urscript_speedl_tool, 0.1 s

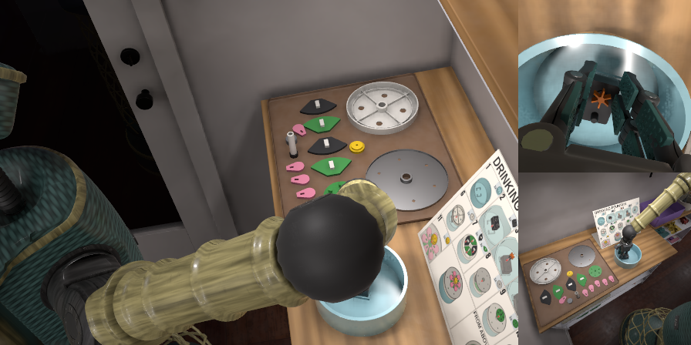R 54 1085 672, 0 100 1, 96 0 -29, 30. Base. Camera 1142, -12 74 66, 99 16 0

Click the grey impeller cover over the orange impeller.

speedl(in_tool([0.001, -0.003, -0.017, 0.00, 0.00, 0.00]), a=5)
rq_move(186)
set_base([0.000, 0.000, 0.00])
